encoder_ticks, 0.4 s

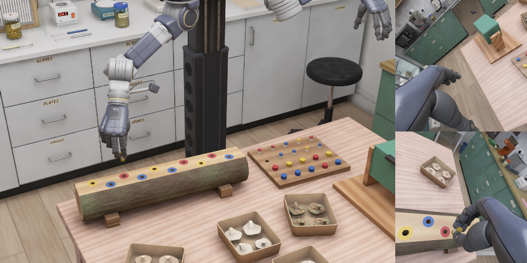R joints 75 64 -51 71 42 -76 12, 494 -610 1047, 0 1 -100, 82 -57 -1, 4, tips 15 37 124, 24 55 125, 6 56 125, -10 42 58, -22 41 53. L joints -29 104 62 104 -74 -104 -71, 458 319 1237, 0 0 -100, -100 0 0, 96, tips 15 12 123, 21 -106 124, 4 -106 125, -13 -107 122, -28 -104 102. Torso joints 654. Base. Camera 1801 -1053 1915, -76 40 -51, 47 88 -1
2904,2772,1463,2852,2525,1179,2183,4,15,37,124,24,55,125,6,56,125,-10,42,58,-22,41,53,1723,3232,2755,3235,1206,866,1236,96,15,12,123,21,-106,124,4,-106,125,-13,-107,122,-28,-104,102,654,0,0,2048

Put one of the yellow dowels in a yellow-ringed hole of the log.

2881,2845,1491,2641,2571,1262,2077,0,16,42,122,23,51,124,6,54,124,-10,42,58,-22,41,53,1724,3232,2756,3235,1206,866,1235,96,15,12,123,21,-106,124,4,-106,125,-13,-107,122,-28,-104,102,654,0,0,2048
